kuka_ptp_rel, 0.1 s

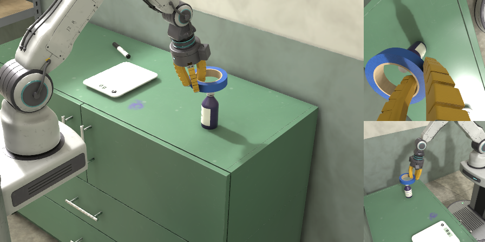R joints 13 38 98 28 90, 556 -110 163, 26 -6 -96, -94 21 -26, 24. Torso joints 525. Camera -658 -1091 985, 65 55 -52, 65 -76 0

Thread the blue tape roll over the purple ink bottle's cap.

PTP_REL {A1 0.01, A2 1.05, A3 0.46, A4 -1.50, A5 -0.01}
GRIP(14.2)
